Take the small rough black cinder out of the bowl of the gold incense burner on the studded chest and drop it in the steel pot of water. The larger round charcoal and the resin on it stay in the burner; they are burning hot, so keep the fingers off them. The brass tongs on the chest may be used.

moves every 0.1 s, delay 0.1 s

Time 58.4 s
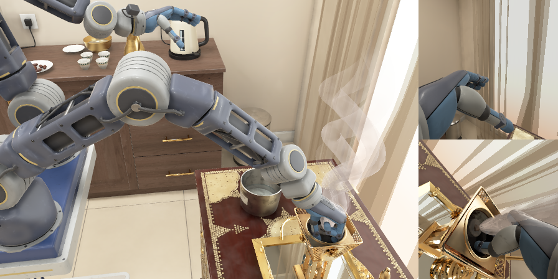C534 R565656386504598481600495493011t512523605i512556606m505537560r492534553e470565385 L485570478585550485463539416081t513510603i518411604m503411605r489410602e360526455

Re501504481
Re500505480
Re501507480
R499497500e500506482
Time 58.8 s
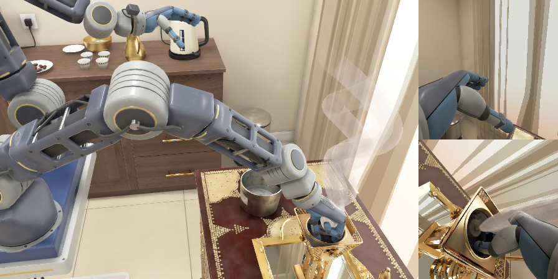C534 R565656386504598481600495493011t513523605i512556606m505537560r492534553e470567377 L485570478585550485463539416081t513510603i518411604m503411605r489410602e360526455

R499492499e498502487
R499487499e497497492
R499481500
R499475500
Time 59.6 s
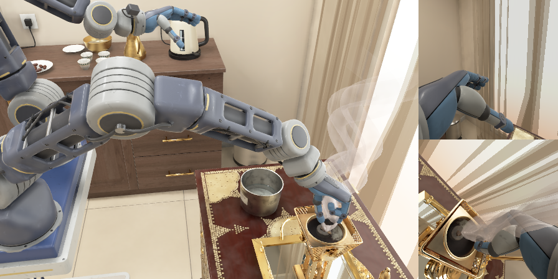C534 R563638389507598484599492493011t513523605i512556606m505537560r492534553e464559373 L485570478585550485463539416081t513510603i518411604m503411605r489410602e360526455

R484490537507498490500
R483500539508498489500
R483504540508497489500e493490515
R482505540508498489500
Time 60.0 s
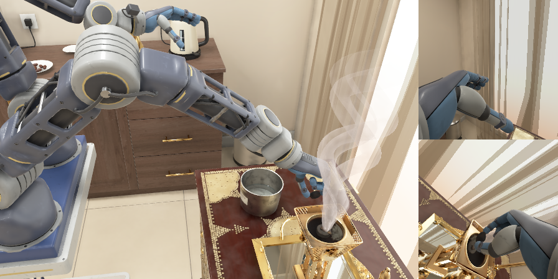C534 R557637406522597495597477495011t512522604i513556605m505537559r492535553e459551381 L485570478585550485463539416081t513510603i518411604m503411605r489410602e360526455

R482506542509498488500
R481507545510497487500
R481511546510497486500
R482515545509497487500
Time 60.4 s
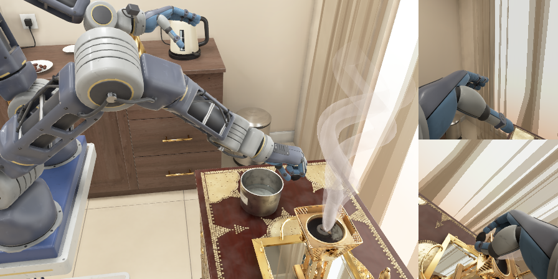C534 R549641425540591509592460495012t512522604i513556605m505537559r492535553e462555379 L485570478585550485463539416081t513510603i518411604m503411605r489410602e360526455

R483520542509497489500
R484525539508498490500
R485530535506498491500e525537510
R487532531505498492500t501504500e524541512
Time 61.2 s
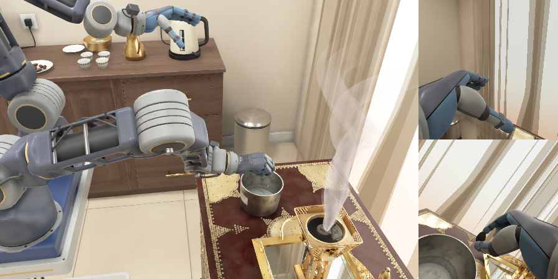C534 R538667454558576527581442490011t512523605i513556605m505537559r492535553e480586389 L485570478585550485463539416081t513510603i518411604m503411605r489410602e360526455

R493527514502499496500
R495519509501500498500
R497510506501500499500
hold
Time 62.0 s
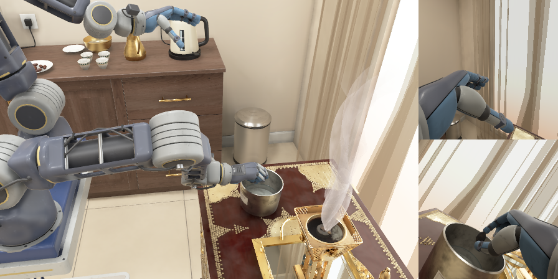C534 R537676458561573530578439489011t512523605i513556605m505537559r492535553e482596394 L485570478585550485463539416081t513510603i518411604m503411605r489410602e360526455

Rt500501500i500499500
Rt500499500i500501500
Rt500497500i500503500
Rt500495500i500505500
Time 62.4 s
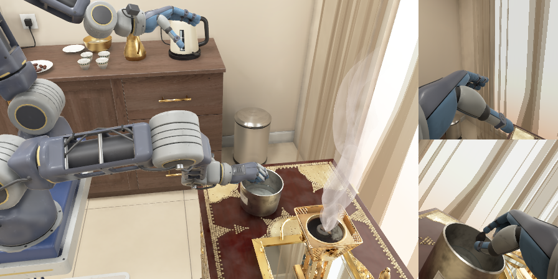C534 R537676458561573530579439489013t512522605i513558605m505537559r492535553e482596394 L485570478585550485463539416081t513510603i518411604m503411605r489410602e360526455

Rt500484499i500515500m500500501r500500501
Rt500481500i500517500m500500502r500499502
Rm500500503
Rt500492500r500499502
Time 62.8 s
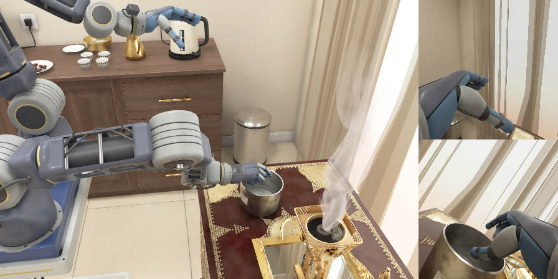C534 R537676458561573530579439489038t512504605i513574606m505537561r492534554e482596394 L485570478585550485463539416081t513510603i518411604m503411605r489410602e360526455

hold
hold
R498495499
R497491498
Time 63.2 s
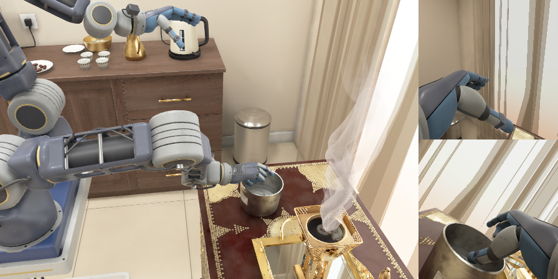C534 R536675458561573530579439489042t512502605i513576606m505537562r492534555e482595394 L485570478585550485463539416081t513510603i518411604m503411605r489410602e360526455

R494483497
R491476496
R486471494
R480469491
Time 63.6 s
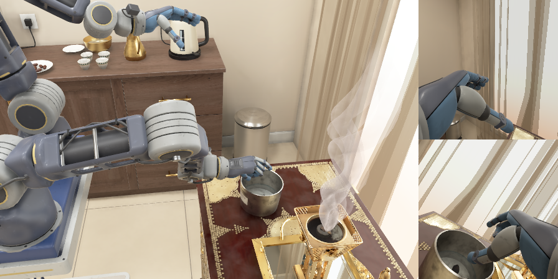C534 R533666456561573530579439489042t512502605i513576606m505537562r492534555e480587391 L485570478585550485463539416081t513510603i518411604m503411605r489410602e360526455

R474469488e489470487
R470469486e488472485
R468470486
R468471486
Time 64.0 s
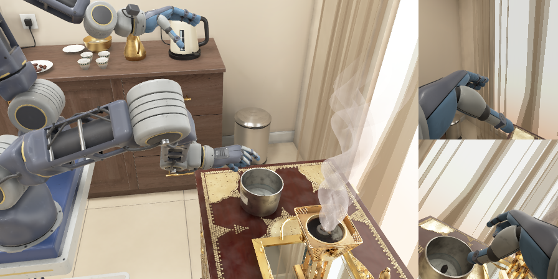C534 R521653451561573530579439489042t512502605i513576606m505537562r492534555e475573386 L485570478585550485463539416081t513510603i518411604m503411605r489410602e360526455

R472475487
R477480489
R484486493
R490491496
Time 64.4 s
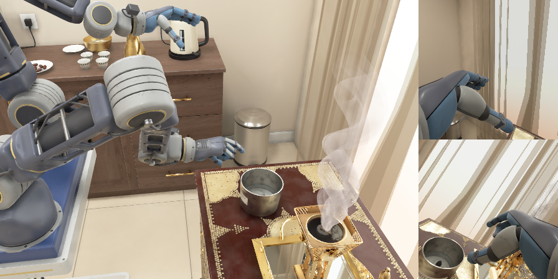C534 R511644446561574530579439489042t512502605i513576606m505537562r492534555e469564383 L485570478585550485463539416081t513510603i518411604m503411605r489410602e360526455

R495495498
hold
hold
R499499500
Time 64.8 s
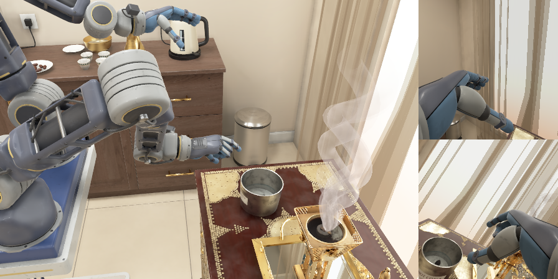C534 R510643445561573530579439489042t512502605i513576606m505537562r492534555e468562382 L485570478585550485463539416081t513510603i518411604m503411605r489410602e360526455

hold
hold
hold
hold
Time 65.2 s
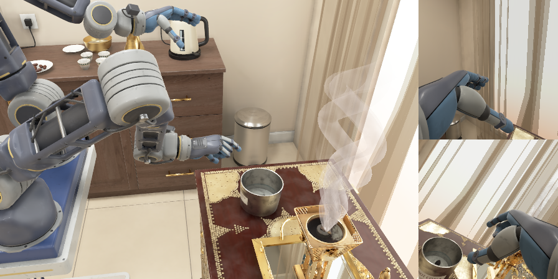C534 R510643445561574530579439489042t512502605i513576606m505537562r492534555e468562382 L485570478585550485463539416081t513510603i518411604m503411605r489410602e360526455

hold
hold
hold
hold
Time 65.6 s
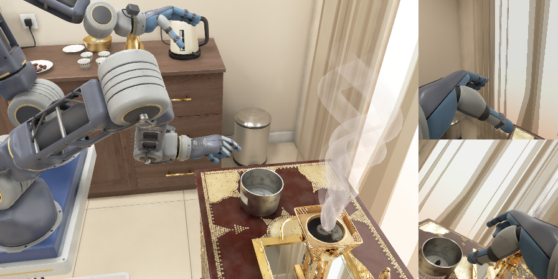C534 R510643445561573530579439489042t512502605i513576606m505537562r492534555e468562382 L485570478585550485463539416081t513510603i518411604m503411605r489410602e360526455

hold
hold
hold
hold
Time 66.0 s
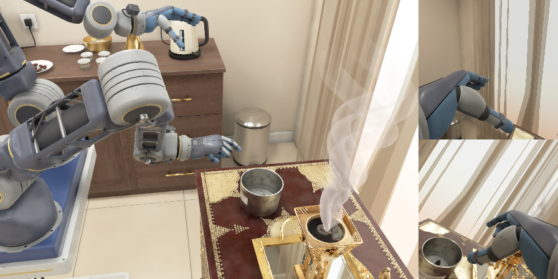C534 R510643445561573530579439489042t512502605i513576606m505537562r492534555e468562382 L485570478585550485463539416081t513510603i518411604m503411605r489410602e360526455

done
